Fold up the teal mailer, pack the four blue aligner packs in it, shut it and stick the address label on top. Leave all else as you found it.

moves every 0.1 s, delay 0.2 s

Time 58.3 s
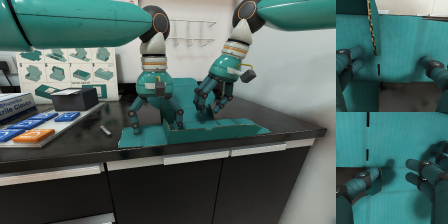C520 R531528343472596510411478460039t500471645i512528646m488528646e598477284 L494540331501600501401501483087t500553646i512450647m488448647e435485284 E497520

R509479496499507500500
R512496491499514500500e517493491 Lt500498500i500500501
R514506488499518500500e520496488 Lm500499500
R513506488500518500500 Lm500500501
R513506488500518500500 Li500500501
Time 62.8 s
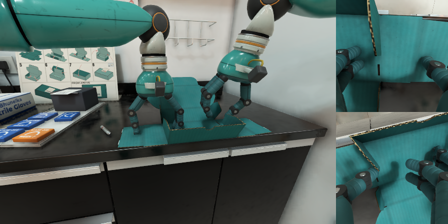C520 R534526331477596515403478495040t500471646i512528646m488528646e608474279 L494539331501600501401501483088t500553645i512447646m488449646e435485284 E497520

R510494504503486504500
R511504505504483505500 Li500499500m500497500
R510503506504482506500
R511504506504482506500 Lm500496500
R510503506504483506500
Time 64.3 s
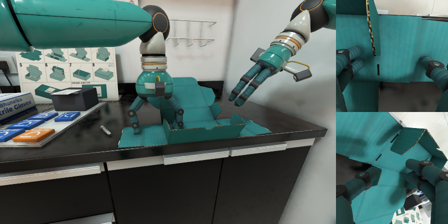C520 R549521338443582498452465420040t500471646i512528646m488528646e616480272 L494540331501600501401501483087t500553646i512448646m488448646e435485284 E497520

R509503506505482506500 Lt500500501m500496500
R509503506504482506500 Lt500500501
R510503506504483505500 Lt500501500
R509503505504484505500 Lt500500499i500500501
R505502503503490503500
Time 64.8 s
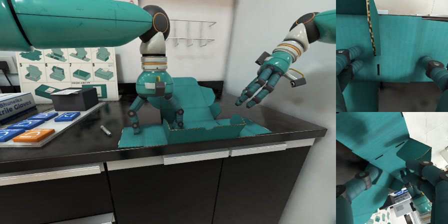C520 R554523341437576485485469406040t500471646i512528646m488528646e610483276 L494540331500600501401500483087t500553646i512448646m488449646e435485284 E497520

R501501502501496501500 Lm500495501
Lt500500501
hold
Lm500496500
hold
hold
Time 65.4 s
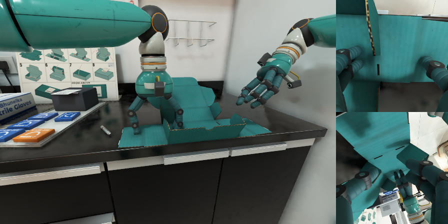C520 R556523342436574480498472404040t500471646i512528646m488528646e605483280 L494540331501600501401501483088t500553645i512448647m488448647e434485284 E497520

R501502501
hold
hold
Li500500499m500496499
hold
Rt500496501i500504501m500504501 Lm500497499
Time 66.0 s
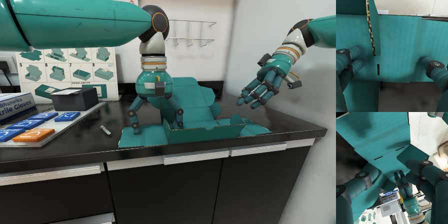C520 R556523342436574480498472404040t500471646i512528646m488528646e605484280 L494539331501600501401501483088t500553646i512448647m488448647e435485284 E497520

Rt500477502i500523502m500523502
Rt500451496i500549497m500549497 Lm500498500
Rt500440483i500559487m500559487
Rt500451479i500548482m500548482 Li500500501
Rt500472483i500530483m500530483 Lm500499501
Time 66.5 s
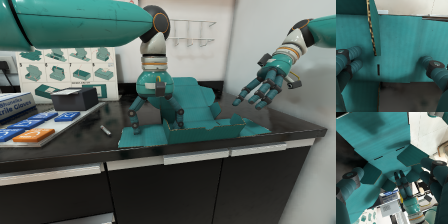C520 R556523342436574480498472404108t500436646i512562648m488562648e605484280 L494540331500600500401500483088t500553645i512448646m488447646e435485284 E497520

Rt500488491i500515490
Rt500495496
Rt500495495
Rt500500499i500499500m500500499 Lm500500501
R497503501t500509507i500489506m500490506
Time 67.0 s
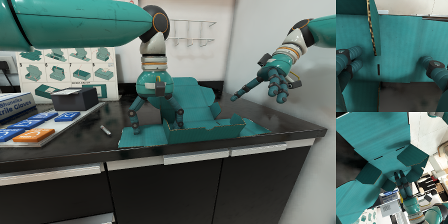C520 R556523342436574480498472404126t500399627i512602629m488602629e605484280 L494540331501600501401501483088t500553645i512448647m488447647e435485284 E497520

R494505501500500501500t500512509i500488507m500488507
R492507501500500502500t500507505i500496503m500495504 Lm500501500
R491508501501501502500i500499501m500498501
R491508501501501502500t500499500
R492507502500501502500t500497498i500502499m500502498
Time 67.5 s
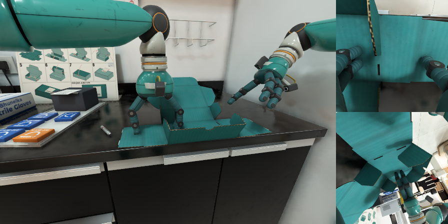C520 R553525342435573480498472404126t500408633i512593635m488593635e604485280 L494540331501600501401501483088t500553646i512449647m488447647e435485284 E497520

R491507501500501502500e499502500
R491507501501501502500i500501499m500502499 Lt500499500
R492508501501500502500t500496497i500503498m500504498 Li500499500
R491508501500500502500t500498499i500501499m500502499
R491508501500501502500t500495496i500506496m500505497 Lm500502500
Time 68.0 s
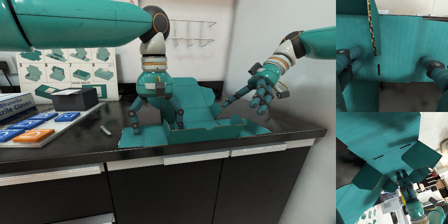C520 R549528342432571482498473404126t500405632i512595634m488594633e604487279 L494540331501600500401501483088t500553645i512449647m488447647e435485284 E497520

R491508501500501502500t500499499i500502499m500501499 Lt500498501i500498501
R488508500501500503500t500496496i500506497m500505497
R482508498501500503500
R478508496501499503500i500502498
R476507495501499504500m500501499 Lm500500501
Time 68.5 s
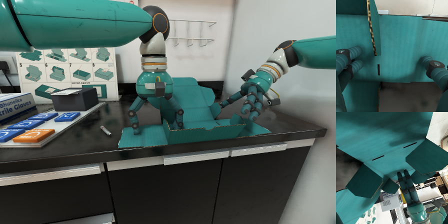C520 R542533342429568483498474403126t500400628i512602629m488600630e602491279 L494540331501600500401501483088t500553646i512448647m488448646e435485284 E497520

R481505495501499503500 Lm500499500
R489503494501498502500i500503497
R496502491502498502500i500504495
R500501487503498501500t500501501i500505495m500499501
R502502486505496501500t500502502i500501498e515501490 Li500498500
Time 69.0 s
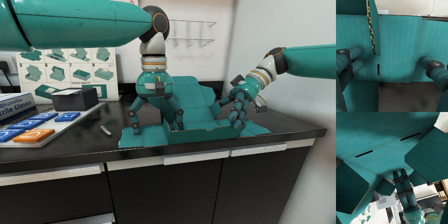C520 R533535338426565482502476403126t500398625i512600631m488602629e601496278 L494540331501600500401501483088t500553646i512448647m488448647e435485284 E497520

R503504490507494502500t500505504i500499500m500497503
R504508494510493503500
R505511497513491503500i500501498 Lm500501500
R505511500511492502500t500503503i500500499
R503507503i500498500 Lt500498500
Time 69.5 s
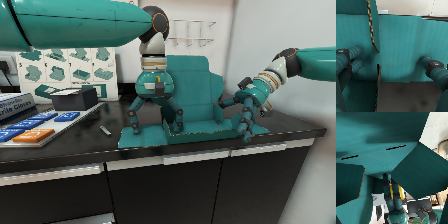C520 R535536333425564486510490401126t500399626i512599632m488600631e608498273 L493540331501600500402501483088t500553646i512448647m488448646e435485284 E497520

R502503505t500501501i500498501
R502502506i500497501
R501501506 Li500500501
R501501506i500496502 Li500501500
R501501506501499500500t500499499i500496502
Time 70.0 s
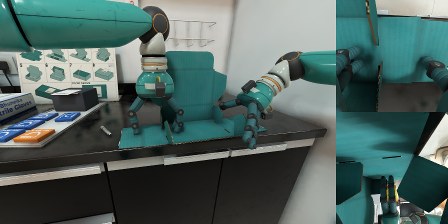C520 R537538333425564486515497401126t500400628i512600632m488599632e609499272 L494540331501600500402501482089t500554645i512447647m488448646e435485284 E497520

R500500506i500496502
R500499505t500504503i500502497m500498501 Lt500497501m500500501
R501499504501500501500t500505504i500504496m500497502 Lt500496501
R502499504t500505504i500503496
R502499504t500505503i500502497m500497502
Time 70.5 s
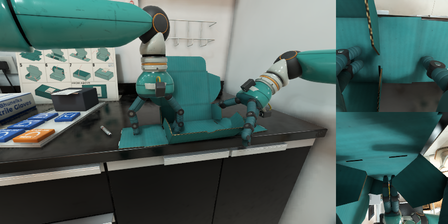C520 R537537335425565486516497401126t500402628i512592638m488598632e607498273 L494540330501600500402501482089t500554645i512447646m488448646e435485284 E497520

R501499504t500505503i500501497m500496502
R501500504t500504503i500501497m500496502
R501500503t500504503i500500498m500497502 Lt500496500i500501501
R501500503t500505503i500498500m500496502 Lt500495500
R502499503500499500500t500507504i500495502m500494503
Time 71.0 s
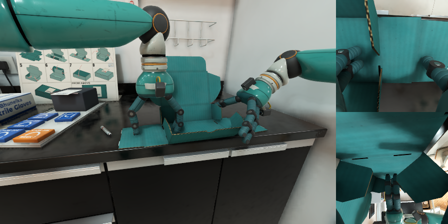C520 R538536337424564486516498401126t500408633i512591637m488593635e607498274 L494540331501600501402501482089t500554646i512447646m488448646e435485284 E497520

R501499503t500509506i500492504m500491504 Lm500500501
R501500503501500499500t500511507i500490504m500490505 Li500502501
Rt500510506i500491504m500491504
R500501502t500509505i500492504m500491505 Li500502500
R500502502500499499500t500508504i500493504m500490505 Lt500495501i500503500
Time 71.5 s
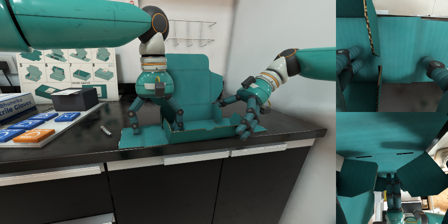C520 R538536338425565487517499401126t500418640i512582641m488584639e606497275 L494540331501600501402501482088t500553645i512447647m488448647e435486284 E497520

R500502501501499499500t500512505i500490505m500486507
R500503501501499499500t500514505i500488505m500484507
R500502501t500518506i500484506m500482507
R499502500500499499500t500519506i500485505m500486505 Li500502500
Rt500520506i500487504m500489504
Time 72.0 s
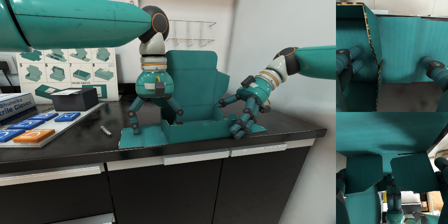C520 R539536338426566487517500402122t500430646i512568647m488569647e606497275 L494540331501600501402501483088t500553645i512448647m488448647e435486284 E497520

R499503498500499499500t500521503i500488501m500491501
Rt500522502i500487501 Lm500499500
Rt500522502i500485501m500491501 L499498500t500494501
Rt500522502i500482502m500490501 L499479500
Rt500524501i500476501m500485501 L496463498502500497500t500497500i500500499e487481502
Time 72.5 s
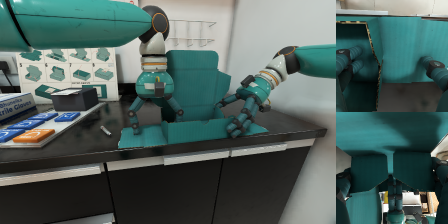C520 R539536339427567488517500401108t500436648i512561650m488562649e606496275 L494540330501600500401501484087t500553646i512449647m488448647e435485284 E497520

Rt500524501i500474501m500484501 L490459494504500493500t500503500i500499500
L483470490506500490500t500504499
L480480489507501487500t500504499m500501500
L479487488508501486500
Rt500523502i500473502m500486502 L479489488508501486500t500501500
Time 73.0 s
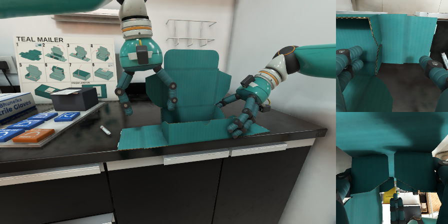C520 R538536338427567487518500402107t500438647i512562649m488562648e606496275 L489523327512599508402513485086t500551646i512449647m488448647e424480283 E497520

L479490488508501486500
Ri500471502 L479491488507501486500
L485493491505501490500
L493497496
hold
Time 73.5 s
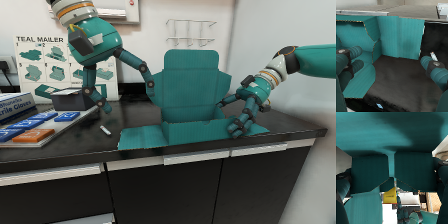C520 R538536338427567487518500402107t500438647i512562649m488562648e606496275 L478516321537590522409539490087t500553646i512449647m488448647e399485271 E497520

Rt500522501m500487501 L501502500500500500500
hold
hold
R500501500 Lt500502500i500498500m500498500
Lt500508501i500492501m500493501
Lt500514501i500485501m500485501
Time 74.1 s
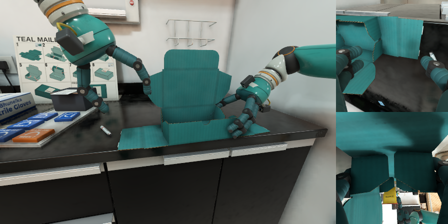C520 R538536338427567486518500402107t500438646i512562649m488562647e606496275 L477516320539589523409541491087t500553646i512449647m488448647e395486268 E497520

Lt500517500i500485500m500483500
Lt500511500i500486499m500486499
Lt500507499m500492499
Lt500504499
hold
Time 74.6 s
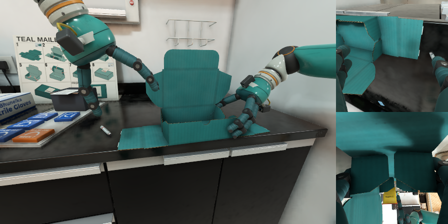C520 R538536338427567486518500402107t500438646i512562649m488562647e606496275 L477516320538589523409541491126t500572646i512429647m488428647e395486268 E497520

Ri500472502m500489502 Lt500501500i500501500m500501500
R500501496500501500500 L499501499499500499500t500495501i500502501m500502501
R500501490 L498502498499500497500t500486504i500509503m500509503
R501501486500501500500 L498503497499500496500t500496500i500505500m500504500
R501501484500501500500 L498503496500500497500t500499499
